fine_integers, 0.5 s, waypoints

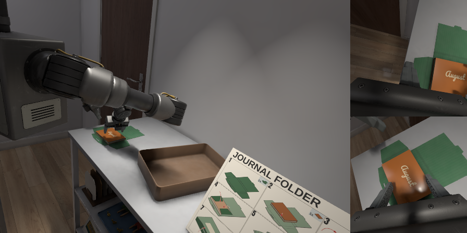R 493 -80 52, 34 47 -81, 79 -61 -2, 81. L 564 94 60, 44 -17 -88, -37 -93 0, 0. Base. Camera -329 -741 561, 87 34 -35, 41 -90 14
49264,-7972,5204,-24682,-12110,-7796,8095,56434,9420,6019,29109,-5546,7340,0,0,0,0

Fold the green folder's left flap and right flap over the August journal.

48258,-11364,5108,-27484,-7455,-8148,5917,56477,8998,3856,29100,-5547,7348,0,10,1,0
